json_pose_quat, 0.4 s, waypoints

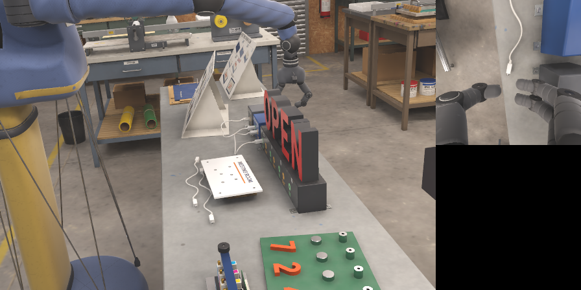R 966 -58 76, 1 8 -100, -99 15 0, 24, tips 0 -24 159, 15 22 160, -15 23 160. Base. Camera 496 -1861 673, 8 93 -37, 99 -12 -8
{"arm": {"position": [0.966, -0.058, 0.076], "rotation": [0.033, -0.653, 0.757, 0.026], "gripper": 0.024, "thumb": [0.000, -0.024, 0.159], "index": [0.015, 0.022, 0.160], "middle": [-0.015, 0.023, 0.160]}, "base": [0.000, 0.000, 0.000]}

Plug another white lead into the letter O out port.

{"arm": {"position": [0.961, -0.089, -0.001], "rotation": [0.032, -0.610, 0.791, 0.026], "index": [0.015, 0.023, 0.160]}}
